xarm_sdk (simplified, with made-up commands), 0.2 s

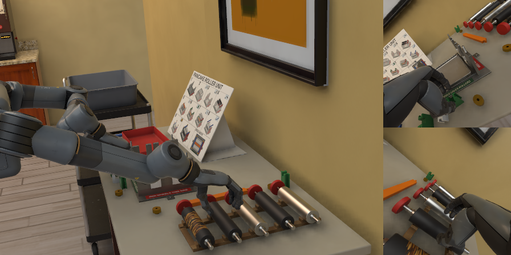R 609 -502 68, 20 -3 -98, 98 -7 21, 50, tips 17 14 123, 27 80 124, 6 80 125, -16 80 121. L 436 -85 65, -1 0 -100, -100 2 1, 30, tips 17 -24 123, 26 -70 125, 6 -70 125, -15 -71 121. Base. Camera 142 -1558 666, 34 89 -31, 92 -38 -8
right.set_servo_cartesian([609.3, -501.7, 67.8, 168.1, 0.8, 85.5])
right.set_gripper_position(439)
right.move_thumb(17.0, 13.9, 123.1)
right.move_index(26.6, 79.9, 124.5)
right.move_middle(5.6, 80.0, 124.5)
right.move_ring(-15.6, 80.4, 121.2)
left.set_servo_cartesian([435.7, -85.0, 64.9, 179.7, -0.3, -91.1])
left.set_gripper_position(264)
left.move_thumb(17.2, -23.7, 123.3)
left.move_index(25.6, -69.9, 124.8)
left.move_middle(5.6, -70.2, 124.8)
left.move_ring(-14.7, -70.6, 121.2)
base.move(0.0, 0.0, 0.0)

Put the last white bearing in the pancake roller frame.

right.set_servo_cartesian([609.3, -501.5, 68.0, 168.1, 0.8, 85.5])
right.move_thumb(17.1, 13.9, 123.1)
right.move_index(26.2, 80.1, 124.4)
right.move_middle(5.6, 80.5, 124.4)
right.move_ring(-16.1, 80.9, 121.2)
left.set_servo_cartesian([436.7, -83.8, 58.2, 179.8, -0.1, -91.1])
left.set_gripper_position(262)
left.move_thumb(16.7, -23.2, 123.3)
left.move_index(25.9, -69.4, 124.8)
left.move_ring(-15.1, -70.5, 121.2)
